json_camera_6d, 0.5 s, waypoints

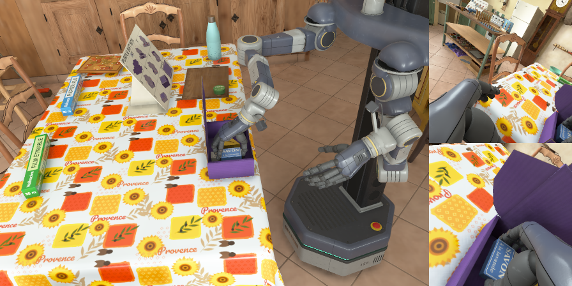R 59 36 1173, 8 77 63, -99 11 0, 68, tips 15 10 125, 21 95 127, 4 90 126, -13 91 122, -27 92 108. L 282 52 963, -70 16 70, 52 -57 64, 96, tips 15 12 123, 21 -106 124, 4 -106 125, -12 -107 122, -28 -105 102. Base. Camera 1593, -8 -78 -62
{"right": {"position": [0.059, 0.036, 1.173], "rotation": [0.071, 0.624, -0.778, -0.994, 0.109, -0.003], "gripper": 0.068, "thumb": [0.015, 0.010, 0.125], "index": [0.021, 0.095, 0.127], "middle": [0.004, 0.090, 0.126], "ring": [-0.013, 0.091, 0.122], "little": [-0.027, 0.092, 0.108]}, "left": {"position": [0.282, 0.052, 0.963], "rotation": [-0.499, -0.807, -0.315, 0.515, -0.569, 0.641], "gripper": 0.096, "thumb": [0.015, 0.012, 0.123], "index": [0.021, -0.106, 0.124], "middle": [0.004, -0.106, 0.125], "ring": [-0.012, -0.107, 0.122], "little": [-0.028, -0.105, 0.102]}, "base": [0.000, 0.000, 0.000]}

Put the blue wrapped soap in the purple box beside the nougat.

{"right": {"position": [0.063, 0.075, 1.203], "rotation": [0.070, 0.624, -0.778, -0.994, 0.108, -0.003], "gripper": 0.053, "thumb": [0.015, 0.021, 0.124], "index": [0.021, 0.097, 0.126], "middle": [0.004, 0.083, 0.125], "ring": [-0.012, 0.090, 0.122], "little": [-0.027, 0.092, 0.108]}, "left": {"position": [0.282, 0.053, 0.963], "rotation": [-0.500, -0.808, -0.313, 0.516, -0.568, 0.642], "gripper": 0.096, "thumb": [0.015, 0.012, 0.123], "index": [0.021, -0.106, 0.124], "middle": [0.004, -0.106, 0.125], "ring": [-0.012, -0.106, 0.122], "little": [-0.028, -0.104, 0.102]}, "base": [0.000, 0.000, 0.000]}
